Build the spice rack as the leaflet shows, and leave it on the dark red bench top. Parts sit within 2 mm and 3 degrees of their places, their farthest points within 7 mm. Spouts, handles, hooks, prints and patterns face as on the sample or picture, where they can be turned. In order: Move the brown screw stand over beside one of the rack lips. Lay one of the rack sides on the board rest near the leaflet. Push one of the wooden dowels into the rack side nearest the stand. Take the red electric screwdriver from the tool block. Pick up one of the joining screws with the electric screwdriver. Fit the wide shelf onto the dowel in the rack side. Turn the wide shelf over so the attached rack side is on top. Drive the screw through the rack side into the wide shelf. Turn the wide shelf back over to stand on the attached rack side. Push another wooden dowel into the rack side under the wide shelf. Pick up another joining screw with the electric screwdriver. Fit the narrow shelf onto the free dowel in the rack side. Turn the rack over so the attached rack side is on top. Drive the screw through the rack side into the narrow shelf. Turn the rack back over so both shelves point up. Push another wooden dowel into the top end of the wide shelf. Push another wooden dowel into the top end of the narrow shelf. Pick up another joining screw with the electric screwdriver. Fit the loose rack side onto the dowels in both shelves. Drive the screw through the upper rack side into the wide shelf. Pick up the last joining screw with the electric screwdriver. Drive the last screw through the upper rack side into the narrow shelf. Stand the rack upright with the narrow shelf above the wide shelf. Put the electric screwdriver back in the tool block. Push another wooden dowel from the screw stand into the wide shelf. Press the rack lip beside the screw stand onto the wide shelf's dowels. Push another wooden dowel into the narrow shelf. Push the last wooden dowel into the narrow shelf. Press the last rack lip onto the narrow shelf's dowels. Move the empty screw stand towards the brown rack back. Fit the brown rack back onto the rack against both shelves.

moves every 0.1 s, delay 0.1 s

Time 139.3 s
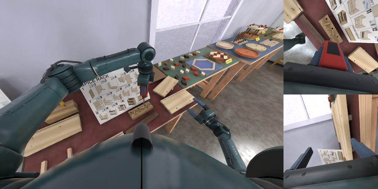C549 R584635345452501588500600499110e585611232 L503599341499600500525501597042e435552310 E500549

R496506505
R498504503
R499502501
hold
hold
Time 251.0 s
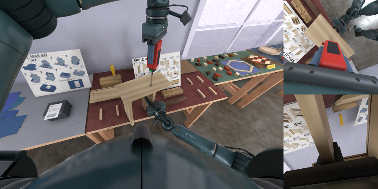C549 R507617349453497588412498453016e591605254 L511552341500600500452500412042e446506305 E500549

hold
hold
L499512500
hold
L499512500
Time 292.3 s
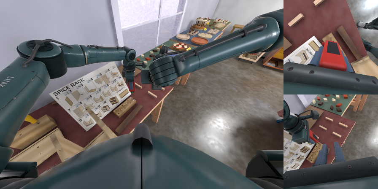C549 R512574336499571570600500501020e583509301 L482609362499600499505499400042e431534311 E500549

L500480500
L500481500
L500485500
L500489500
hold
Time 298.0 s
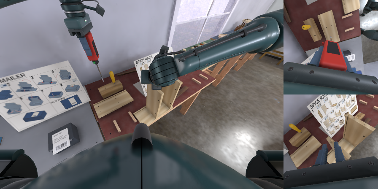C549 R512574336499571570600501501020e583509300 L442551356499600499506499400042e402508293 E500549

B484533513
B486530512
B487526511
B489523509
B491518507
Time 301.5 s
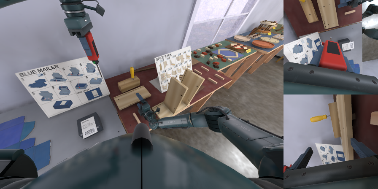C549 R491635356449500586501600500110e576587291 L442551356499600499506499400042e402508294 E500549

R498505504
R499502502
hold
R500500500
hold
hold
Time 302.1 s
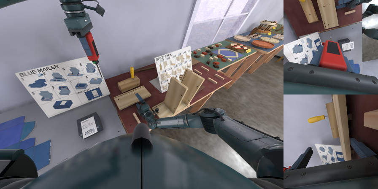C549 R490637358450500586499600500110e572589291 L442551356499600499506499400042e403508294 E500549

R499500502
R498501505
R495502509
R493503512
R491502515
R489501518
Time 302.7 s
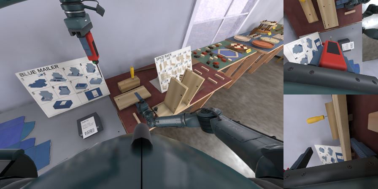C549 R488638362450499586499600500110e566589291 L442551356499600499506499400042e403508294 E500549

R488500520
R488500520
R489500520
R489500518
R491500514
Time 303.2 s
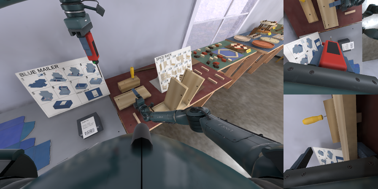C549 R482638372450500586499600500110e557589292 L442551356499600499506499400042e403508294 E500549

R494500510
hold
R500500501
hold
R500499500500501501460
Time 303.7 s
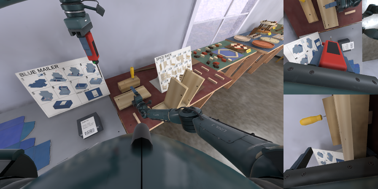C549 R479638376450500586499600500110e550589292 L442551356499600499506499400042e403508294 E500549

R500499500500500501460
R500500499500500500460
R500498500501500500460
R500498500501500500460
R500499500500500500460
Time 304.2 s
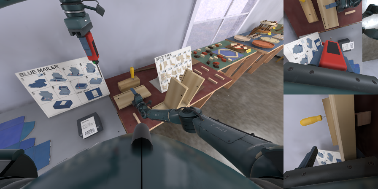C549 R480639376450499586499600500070e550589292 L442551356499600499506499400042e403508293 E500549

R500499500500500500460
R500499500500500500460
R500499500500500500460
R500499500500500500460
R500499500500500500466
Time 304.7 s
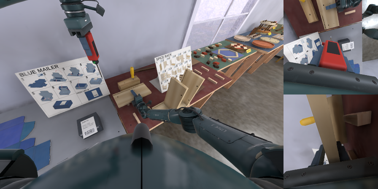C549 R480639376450499587499600500029e550589292 L442551356499600499506499400042e403508293 E500549

hold
hold
hold
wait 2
R501493496498500504500 L496495496
R501485491495499509500e522492508 L490490493
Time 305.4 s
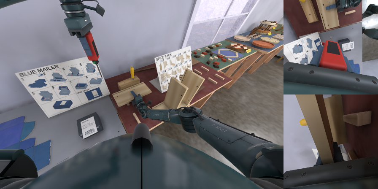C549 R480638376450500587497600498016e552589292 L441551356499600499506499400042e402508293 E500549

R503475485490498516500 L482483487
R503466480487497521500 L476479483
R503461479486497523500 L474476481
R503460478485497523500 L475477482
R503461477485497524500e532490499 L480482486
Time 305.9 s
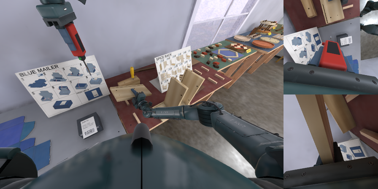C549 R481621366446502584462589474016e572583295 L429540348500600499506499400042e393506285 E500549

R503461478485497524500e528491498 L487489491
R503461478485497524500e526493496 L494494495
R504461478485497524500e524495494
R504461477485497524500e522495493
R503462478484497523500e519496493
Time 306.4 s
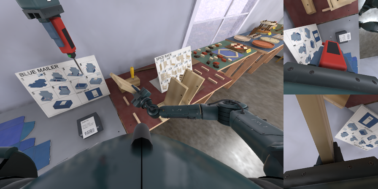C549 R483602355441500581434558452016e584580293 L425538345500600499506499400042e391505282 E500549

R502462478484497523500e517495494
R503462478483497522500 L500499500
R503462478483497521500
R503462477483497522500
R503462477483498522500e511497496
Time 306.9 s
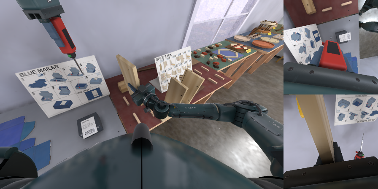C549 R485581341436501577423503436016e595577289 L426538345500600499506499400042e391505283 E500549

R503462478483498522500e509495498
R502463478483497521500
R501466478483497522500
R497478480482497521500
R492489481481497520500
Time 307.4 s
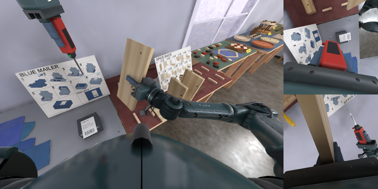C549 R486563329432500573435452440016e597577287 L426538345500600499506499400042e391505283 E500549

R488498482481497520500e487520494
R486503483481498520500e484523492
R485505483481498520500e483526488
R485505482481497519500e483526485
R485505482481497519500e483526483
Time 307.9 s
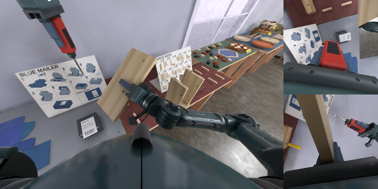C549 R478565320428501570464414464016e589590282 L426538345500600499506499400042e391505283 E500549

R485505483481497520500e482526481
R485505483481497519500
R486504484482497518500
R489503487486498515500
R492503491490498510500
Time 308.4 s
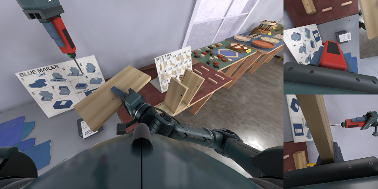C549 R471567312425499566495400493016e581601273 L426538345500600499506499400042e391505283 E500549

R496501496495499505500
hold
hold
hold
B501497498
B503493495
